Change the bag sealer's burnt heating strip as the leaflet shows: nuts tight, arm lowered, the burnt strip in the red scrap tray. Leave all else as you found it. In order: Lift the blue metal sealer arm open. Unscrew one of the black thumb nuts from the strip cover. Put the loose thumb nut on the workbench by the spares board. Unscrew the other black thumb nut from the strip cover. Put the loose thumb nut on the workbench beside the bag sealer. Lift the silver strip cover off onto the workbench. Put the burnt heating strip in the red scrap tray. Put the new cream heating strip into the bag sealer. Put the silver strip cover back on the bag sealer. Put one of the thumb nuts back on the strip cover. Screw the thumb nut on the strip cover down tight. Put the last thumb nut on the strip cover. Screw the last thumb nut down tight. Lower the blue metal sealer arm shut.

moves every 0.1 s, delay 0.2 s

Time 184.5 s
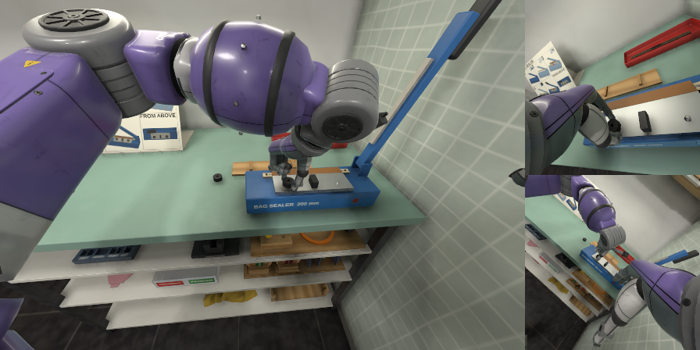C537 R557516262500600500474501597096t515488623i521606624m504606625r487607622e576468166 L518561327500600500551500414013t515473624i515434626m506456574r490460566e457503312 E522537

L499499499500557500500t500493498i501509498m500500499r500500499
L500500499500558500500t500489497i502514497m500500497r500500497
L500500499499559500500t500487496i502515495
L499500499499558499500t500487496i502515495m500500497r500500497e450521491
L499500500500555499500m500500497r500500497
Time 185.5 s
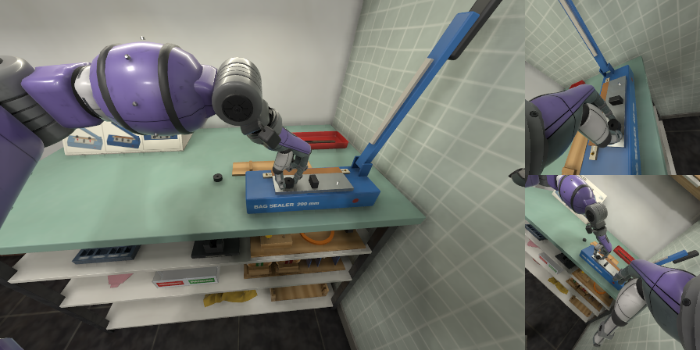C537 R557516262500600500474500597096t515488623i521606624m504606625r487607622e577468166 L518561327499600500410499456010t515471624i515436625m507456568r490460560e422514307 E522537

L500500501499548499500t500493498i501508498m500500499r500500499
L500499500499535500500t500499500i500501500m500500501r500501501
L500499500500511500500t499501500i500499500m500500502r500501502
L500500501500479500500t499501500i500498500
L500500501500455500500t499502500i500498500e475487489
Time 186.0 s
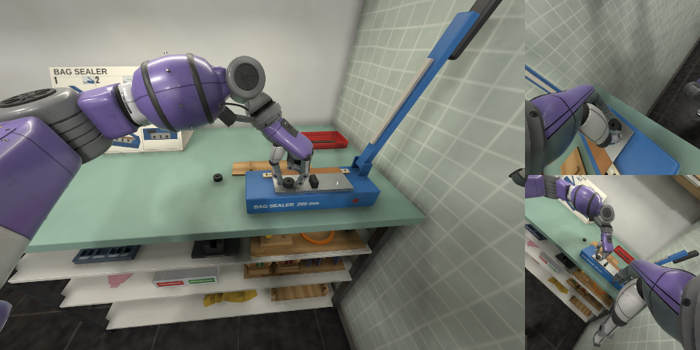C537 R557516262500600500474500597096t515488623i521606624m504606625r487607622e577468166 L518561327500600500408500539012t517472624i515435626m507456566r490460558e430523312 E522537

L500499499500450500500t499502500i500497500
L500499499500451500500t500503500i500496500
L500500499500452500500
L500500500500451500500m500500502r500500502
L501500500500449500500t500501500m500501504r500500504e518492507
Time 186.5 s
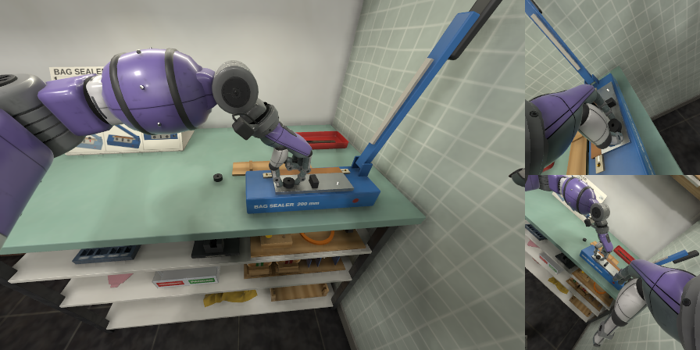C537 R557516262500600500474500597096t515488623i521606624m504606625r487607622e577468166 L518561327499600500404499473016t515475624i515432626m507456568r490460559e422517308 E522537

L501500500500445500500m500501505r500500505
L501500500501442500500r500500504
L501499500501442500500e552481509
L500500500501441501500t500495500i500506500m499499502r500500502e555480506
L500500500500441501500e557482502
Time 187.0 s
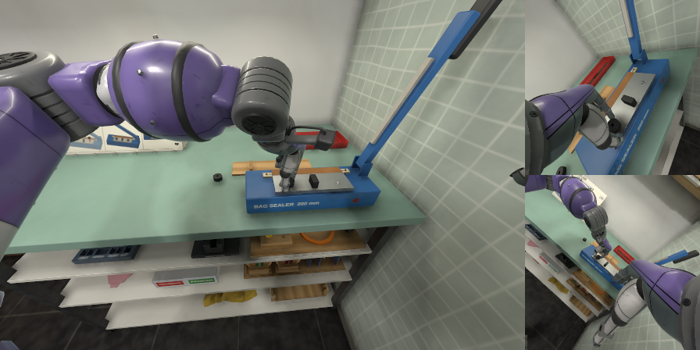C537 R557515261500600500474501597096t515488623i521606624m504606625r487607622e577468166 L518560327500600499465499406018t515477624i515429626m507457572r490460564e434512311 E522537

L500501500500449502500i500506500e550484498
L500500499500464502500t500496500i500502500
L500500499500492501500t499500500i500503499
L500500500499526500500t500496499i501507498m500500499r500500499
L499500500499549500500t501492498i502513497m500500497r500500497
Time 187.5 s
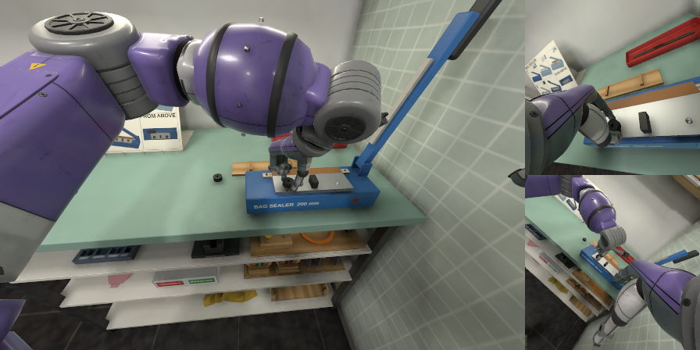C537 R557516262500600500474500597096t515488623i521606624m504606625r487607622e576468166 L518561327500600500555500416012t515472625i515434626m506456574r490460566e457504312 E522537

L499500499500557500500t501488497i502515496
L500500499500559500500t500488496m500500497r500500497e445512494
L500500499500559500500t500487496m500500497r500500497
L500500499500557499500i502514496m500500497r500500497
L499499500499554499500m500500497r500500497e463516490
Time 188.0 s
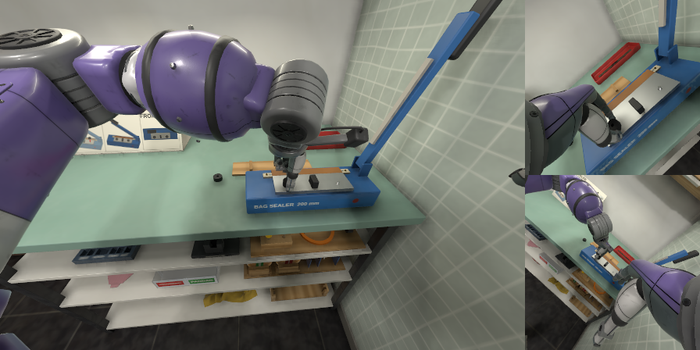C537 R557516262500600500474500597096t515488623i521606624m504606625r487607622e577468166 L518561327499600500480499402010t516471624i515436626m506456571r490460563e438508311 E522537

L499499500499551499500t500488497m500500497r500500497
L500500500499550499500
L500500501499549499500m500500497r500499498
L500499501499550500500e510524508
L500499501499553500500t499489497i502513496r500499499
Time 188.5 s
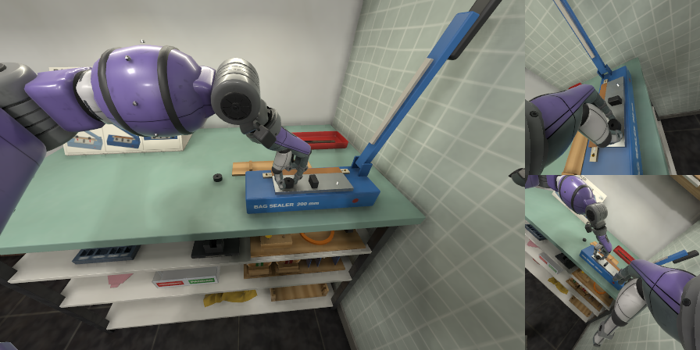C537 R557516262500600500474500597096t515488623i521606624m504606625r487607622e577468166 L518561327499600500408499461010t516471624i515436626m506456567r490460559e422516308 E522537

L500500501499545499500t499495499i501506499
L500500500499532499500t499500500i500499500m500500501r500501501
L500500500499501500500t500501500
L500500501500468501500t499502500i500498500
L500500500500450500500t499502500i500498500m500500501
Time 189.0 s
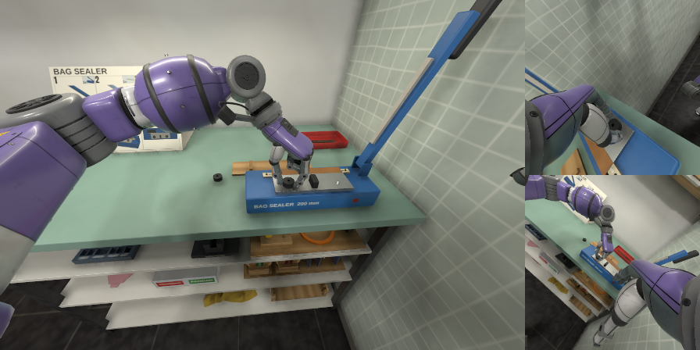C537 R557515261500600500474500597096t515488623i521606624m504606625r487607622e577468166 L518560327500600500408500538011t517472624i515435626m506456565r490459557e430525312 E522537

L500499499500448500500t500504500i500496500e480483490
L500499499500449500500t500504500i500494500m500501503r500500503
L501500500500449500500t500502500i500496500m500501505r500500505
L501501500500449499500t499501500i500499500m500500505r500500505
L500500500501446500500t499500500m500500505r500500504
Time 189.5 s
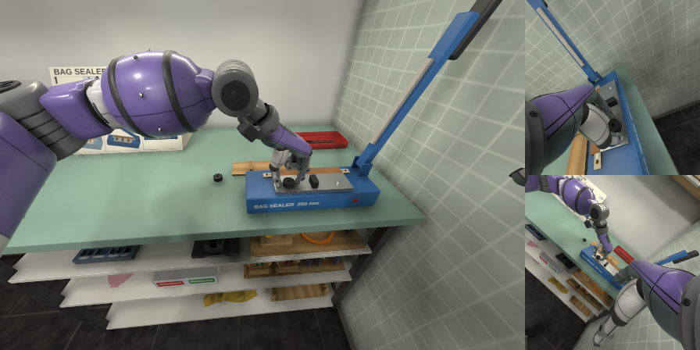C537 R557516262500600500474500597096t515488623i521606624m504606625r487607622e577468166 L518561327499600500407499465018t516476624i515430626m506456567r490460559e422519308 E522537

L500499500501442500500m500500502r500500503
L501499500501440500500m500500502
L501500500500442501500t500496500i500505500m500500502e555486509
L501501500500442501500t500495500i500507500e556477503
L500500499500444501500t500495500i500507499e554464494
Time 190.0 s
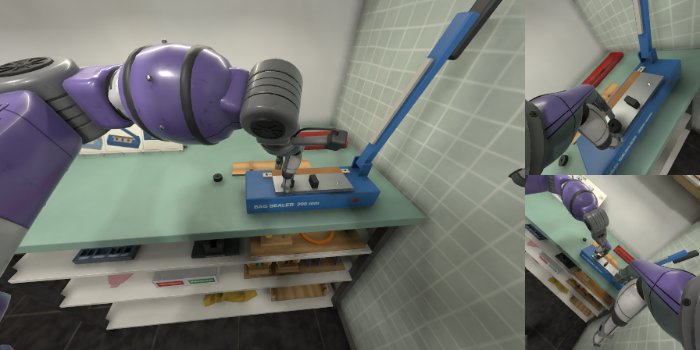C537 R557516262500600500474500597096t515488623i521606624m504606625r487607622e577468166 L518561327501600500478500403019t515477624i515429626m506457573r490460565e437513312 E522537

L500499499500458502500t500495500i500506499e541468491
L499499499500473502500t500496500i500502499
L500500499500487501500t500497499i500506499
L500500500t501493498i501510498m500500498r500500498
L500500500t501489497i502515496m500500497r500500497
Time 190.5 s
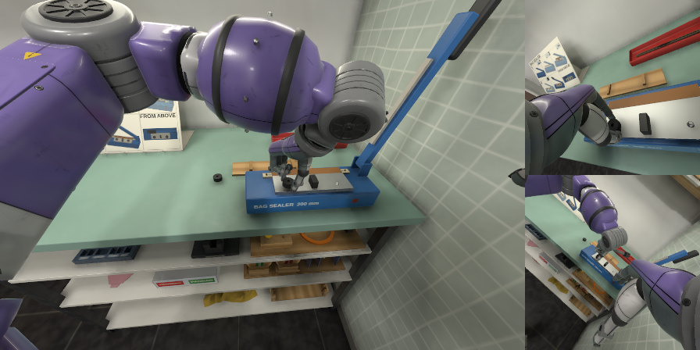C537 R557516262500600500474500597096t515488623i521606624m504606625r487607622e576468166 L518561327500600500556500417011t515472625i515434626m506457574r490460566e458501311 E522537

Lt502488497m500500497
Lt502487497i502515496m500500497r500500497
Lm500500497r500500497
L500500499500514500500t502485496i502517495m500500497
L500500500499537500500t502485495m500500497r500500497e469499500
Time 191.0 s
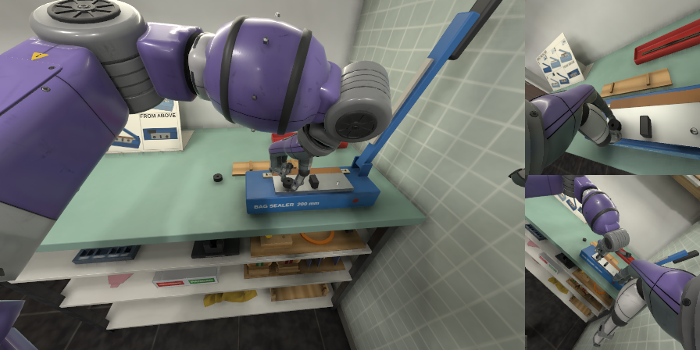C537 R557516262500600500474500597096t515488623i521606624m504606625r487607622e577468166 L518561327499600500559500419009t515471624i515436626m506457570r490460562e460502311 E522537

L500500500499553499500i503518494m500500497
L500500500500559499500m500500497r500499497e444508497
L500500499500558500500
L500500499499558500500i503517494m500500497e447517492
L500500499499557500500m500499498r500499499
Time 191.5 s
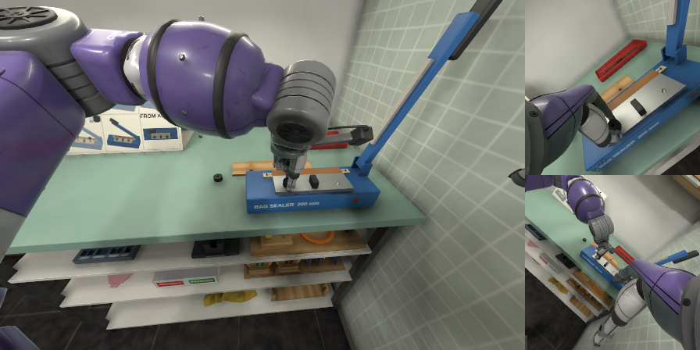C537 R557516262500600500474500597096t515488623i521606624m504606625r487607622e577468166 L518561327500600500488500401009t516471624i515437626m507457566r490459558e443503311 E522537

L500500500499553499500e467517492
L500500500499550499500
L500500500499547499500m500499499r499499499
L500500500499546499500
L500500500500549499500e509530509
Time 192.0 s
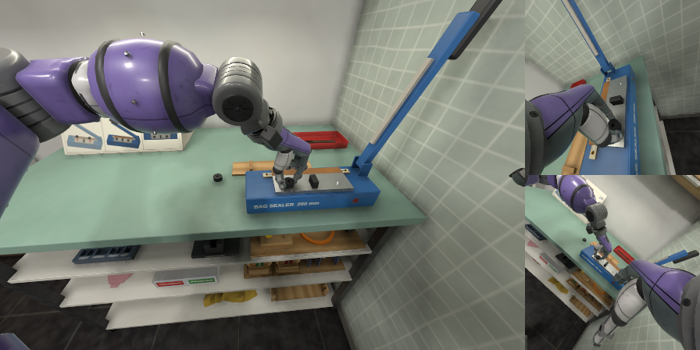C537 R557516262500600500474500597096t515488623i521606624m504606625r487607622e577468166 L518561327499600500411499454010t516471624i515437625m507456563r490458556e423511307 E522537

L500500500500552500500t500485496i503515495
L500500500500545500500t499493498i501507498
L500499500500533500500t499500500i499500500
L500500499500505500500t499501500i500499500
L500500500500473500500t498502500i500499500
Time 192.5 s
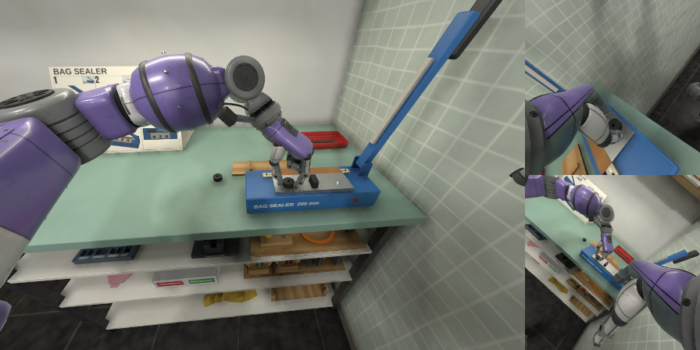C537 R557516262500600500474500597096t515488623i521606624m504606625r487607622e577468166 L518561327500600500406500533011t518472624i515436625m507455563r489457556e428523311 E522537

L499500500500453500500t498502500i500498500
L500500500500449500500t499503500i500497500e478483489
L500500500500450500500t499503500i500494500m500500502r501502504
L500500499501452500500m500501506r501503506
Re500501500 L500500499501449500500i500497500r501503507e510495504
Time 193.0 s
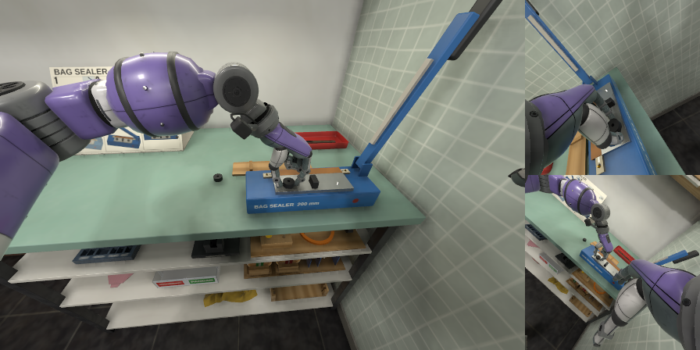C537 R557516262500600500474500597096t515488623i521606624m504606625r487607622e577468166 L518561327499600500403499478016t516475624i515433626m507455563r489457556e423520309 E522537

L501499500500447500500m500500506r500501506
L501500500500443500500i500501500m500500506
L501499500501442500500m500500502r500499503e547484511
L501500500501441501500t500498500i500503500m500501504e553480509
L500500500500441501500t500495500i500506500e556477504
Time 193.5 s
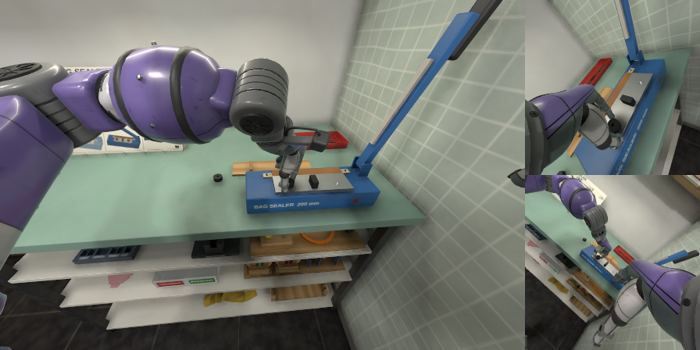C537 R557516262500600500474500597096t515488623i521606624m504606625r487607622e577468166 L518561327500600499461499408019t515477624i515429626m507456572r490460565e430515311 E522537

L500500499500443501500i500506500e554470497
L500500500501454502500t499496500i500506500e544474494
L500499500500470502500t499496500i500502499e529483494
L500500499500501501500t499500500i500504499
L500500499500532500500t501494498i501510497m500500499r500500499e474495498
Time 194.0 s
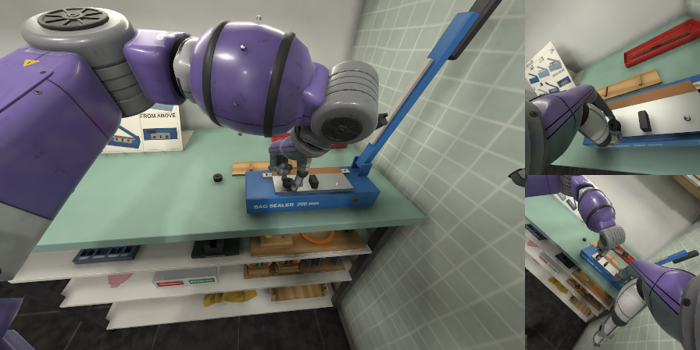C537 R557516262500600500474500597096t515488623i521606624m504606625r487607622e576468166 L518561327500600500551500414011t515472624i515434626m507457574r490460566e455503312 E522537

L499499499500533500500t501489497i502516496m500500497r500500497
L499499499500516500500t501485496i503518495
Lm500500497r500500497
Lt497486496m500500497r500500497
L501500500500501500500m500500497
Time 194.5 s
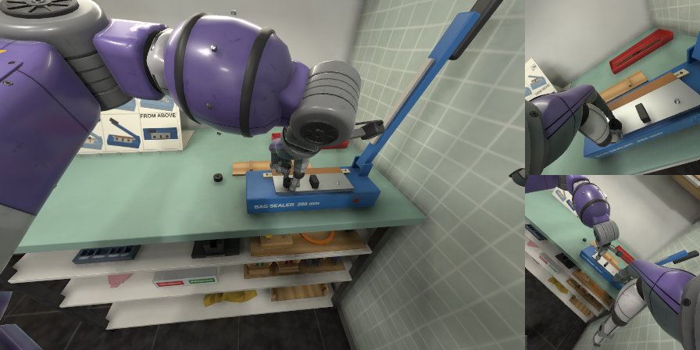C537 R557516262500600500474500597096t515488623i521606624m504606625r487607622e577468166 L518561327500600500523500403010t518471624i515435626m507457572r490460563e450501311 E522537

L501500500500513500500i503518494m500500497r500500497
L501500500499528500500
L499500500499538500500m500500497r500499497
L498500499500541500500e459509495
L498500499500541500500t496486495i503516495m500500497r500499498
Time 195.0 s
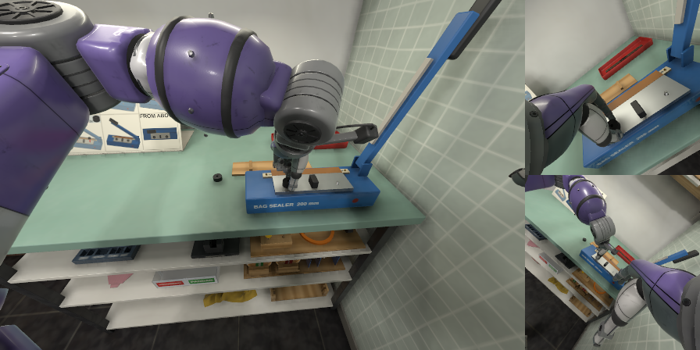C537 R557516262500600500474500597096t515488623i521606624m504606625r487607622e577468166 L519561327500600500498500400009t517470624i515436625m507457568r490460559e445502311 E522537

L499499500500541500500
L499500500499541499500t493487496m500499498r499499499
L498500501499541499500
L498500501500541499500e479512494
L499500500500540499500t492487496m499499499r500499499
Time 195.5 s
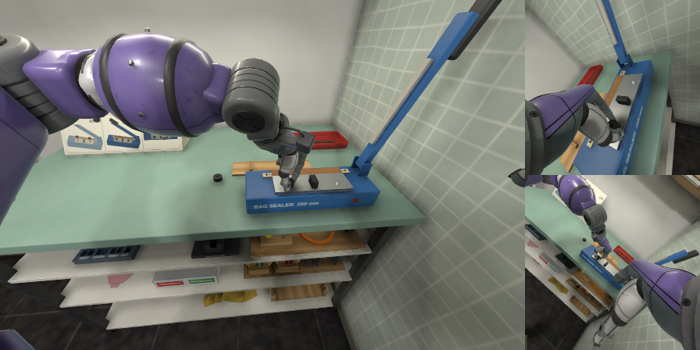C537 R557516262500600500474500597096t515488623i521606624m504606625r487607622e577468166 L519561327499600500432499427009t520470624i515436625m507456564r490458557e427509308 E522537

L499499501500528499500
L499500503500513499500
L498500503500503500500t491488496
hold
Lt492490497i502513496
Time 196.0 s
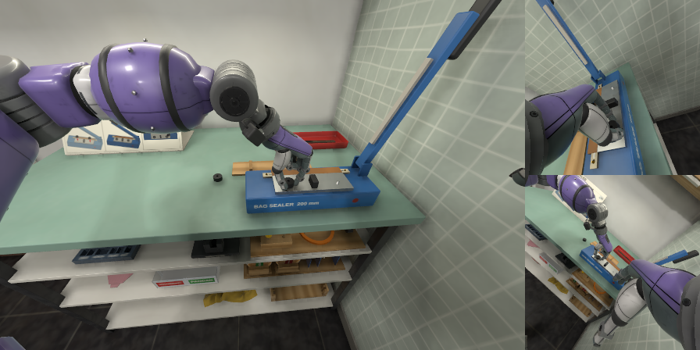C537 R557516262500600500474500597096t515488623i521606624m504606625r487607622e577468166 L519561326500600500406500466007t520469624i516438625m506455563r490457556e422513307 E522537

L498500504t496496499i500505499
L498501504t500501500i500499500
hold
Lt498502500i500499500
Lt498502500i500498500
L499500501t498504500i500495500m500500501r500500501
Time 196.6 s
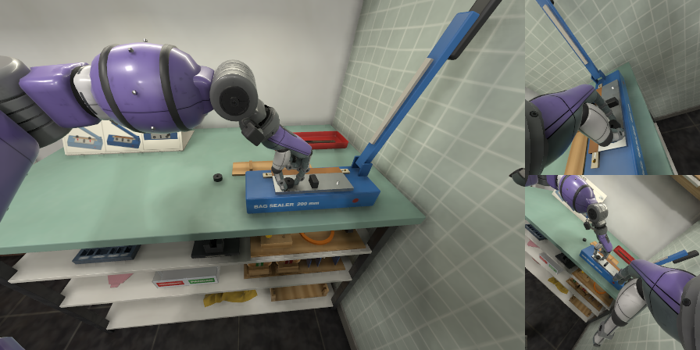C537 R557516262500600500474500597096t515488623i521606624m504606625r487607622e577468166 L518561327500600500406500466010t522470624i516436625m506455563r490457556e422513307 E522537

L499492501t495509500i499491500m500499503r500502505
L498481501500498500500t493510500i499493500m500501506r500501505
L492479504500492500500t495505500m500500506r500501505
L485484508500486500500t498501500m500500505r500501505
L481492511500482500500m500500503r500501505e489493492
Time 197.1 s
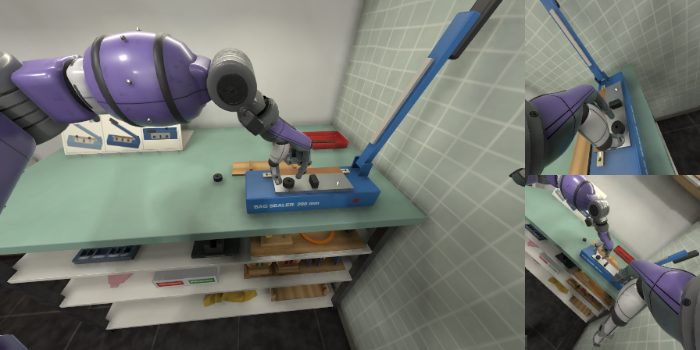C537 R557516262500600500474500597096t515488623i521606624m504606625r487607622e577468166 L518556327500600500407500463024t516480624i515427626m506455567r490458560e421512306 E522537

L480497511499481500500t500499500m500500502r500501504
L480500511500481500500m500500502
L480501511500481501500m500500502e490507496
L479500511500480501500
L479500511500480500500
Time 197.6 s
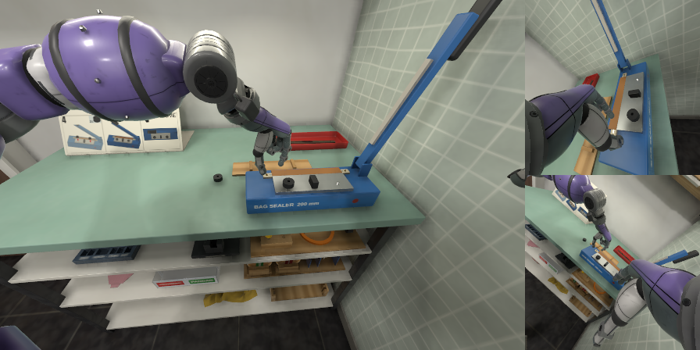C537 R557516262500600500474500597096t515488623i521606624m504606625r487607622e577468166 L508553333500600500423500436024t515480624i515427626m506455572r490460566e415510303 E522537

L480499511500481500500m500501501
L479500511500481501500
L479500511500481501500m500501501
L480500510500481500500
L480500511500480500500e496506499
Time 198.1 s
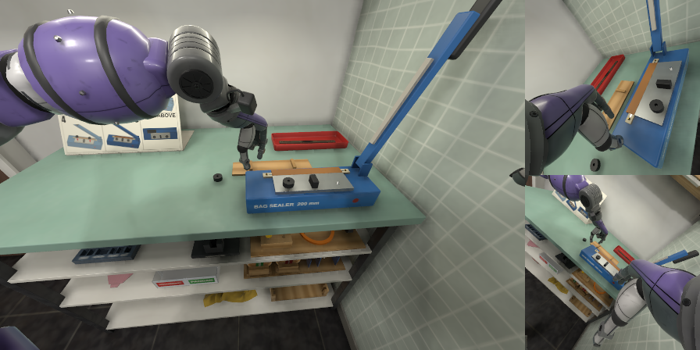C537 R557516262500600500474500597096t515488623i521606624m504606625r487607622e577468166 L497553339500600499451499413023t515480624i515427626m506456574r490460566e411512300 E522537

L479500511500480501500
L479501511500481501500
L479500511501481501500
L480500511500481501500
L480500511500481500500
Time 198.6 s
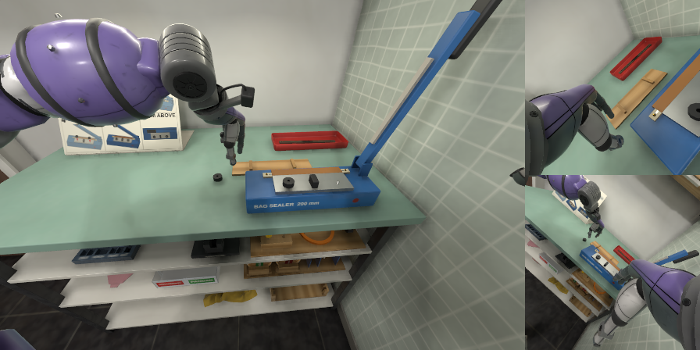C537 R557515261500600500474500597096t515488623i521606624m504606625r487607622e577468166 L486553344500600499484499401023t515480624i515427626m506457574r490460566e409514299 E522537

L480501511500480500500
L479501511500480501500
L480506511500481501500e502498501
L480513511500482500500
L485526508501486500500
